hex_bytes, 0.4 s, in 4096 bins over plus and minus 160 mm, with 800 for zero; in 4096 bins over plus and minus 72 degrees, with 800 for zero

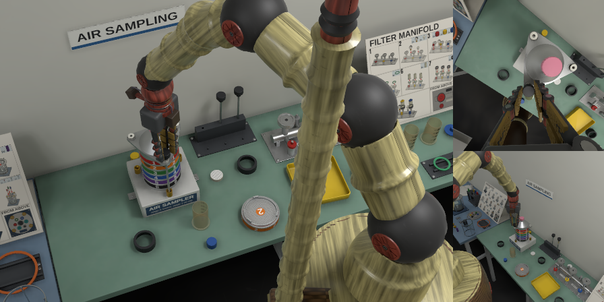R -151 1240 987, 0 100 0, 52 0 86, 26. Base. Camera 1500, 0 78 62, 100 -1 0

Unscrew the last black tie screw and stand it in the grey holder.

7FE7FB7FF7F4806495E0E800800800
